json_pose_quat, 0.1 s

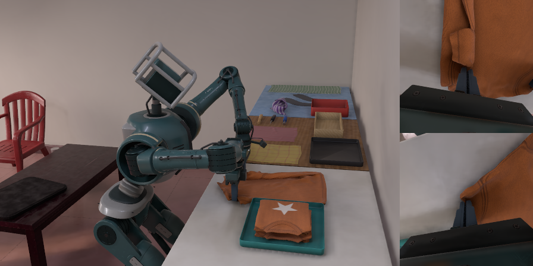R 328 -6 16, 1 0 -100, 0 100 0, 2. L 326 186 31, 0 -1 -100, 0 -100 1, 2. Base. Camera 626 -1529 781, -26 92 -31, 97 26 -3
{"right": {"position": [0.328, -0.006, 0.016], "rotation": [0.003, -0.001, 1.000, 0.002], "gripper": 0.002}, "left": {"position": [0.326, 0.186, 0.031], "rotation": [0.004, 1.000, 0.000, 0.001], "gripper": 0.002}, "base": [0.000, 0.000, 0.000]}

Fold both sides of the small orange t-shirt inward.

{"right": {"position": [0.328, -0.006, 0.014], "rotation": [0.002, -0.001, 1.000, 0.001], "gripper": 0.000}, "left": {"position": [0.327, 0.186, 0.030], "rotation": [0.003, 1.000, 0.000, 0.001], "gripper": 0.000}}
